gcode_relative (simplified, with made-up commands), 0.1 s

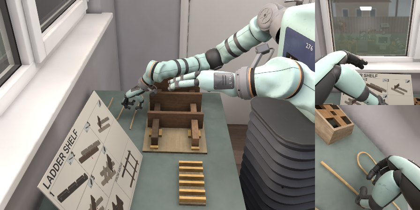R 572 -336 33, 0 0 -100, 94 -34 0, 9, tips 15 24 90, 15 55 91, 5 36 63. L 507 193 416, 27 -75 -60, -95 -11 -30, 81, tips 13 10 103, 18 -89 104, 3 -89 105. Base. Camera 722 799 764, -19 -83 -53, -98 22 -1

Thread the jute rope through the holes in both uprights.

T1 G91 G1 X-0.1 Y-0.2 Z-2.3 A0.0 B0.0 C0.0 S9.2
